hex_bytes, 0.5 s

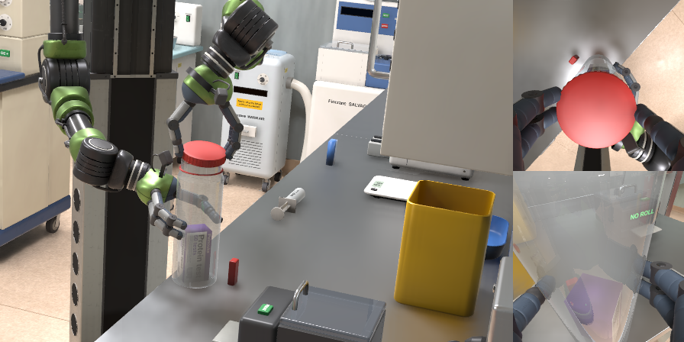R -70 559 1502, 70 35 -62, -67 0 -75, 79, tips 0 -53 145, 12 42 146, -12 43 147. L -63 413 1496, 0 100 0, -96 0 -28, 72, tips 0 44 145, 12 -45 147, -12 -46 146. Camera 1575, 2 29 96, 100 -8 0

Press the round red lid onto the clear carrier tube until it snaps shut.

8008008008008008007E880080080080080080080080080078E80D83381186C8008BC800800800800800800800800800
